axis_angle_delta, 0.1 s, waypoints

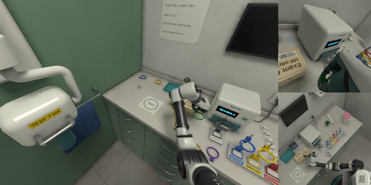R 536 -376 149, 20 -6 -98, -9 -100 4, 4, tips 15 33 124, 16 59 126, 7 45 63, -10 42 56, -22 41 51. Base. Camera 78 -6 669, 77 -2 -64, -3 -100 0

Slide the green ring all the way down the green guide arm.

position: -1.9 -5.9 4.2; rotation: -0.63 0.67 -0.39 1.9; gripper: 0.0; thumb: 0.1 1.0 -0.3; index: 0.1 -1.1 -0.3; middle: 0.0 0.0 0.0; ring: 0.1 -0.1 0.0; little: 0.1 -0.1 0.1
base: 0.0 0.1 0.0
